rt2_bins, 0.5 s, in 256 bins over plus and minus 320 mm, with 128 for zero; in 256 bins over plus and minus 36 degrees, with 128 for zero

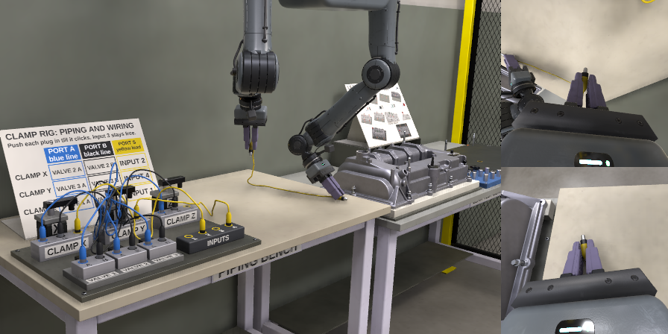R 107 -199 19, -68 -20 -71, -28 96 0, 12. L 244 68 193, 16 -18 -97, 76 65 0, 12. Base. Camera -1104 1268 537, 73 -65 -22, -66 -75 2

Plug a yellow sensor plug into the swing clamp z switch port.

0 128 128 135 130 119 128 254 128 128 128 128 128 128 254 128 128 128
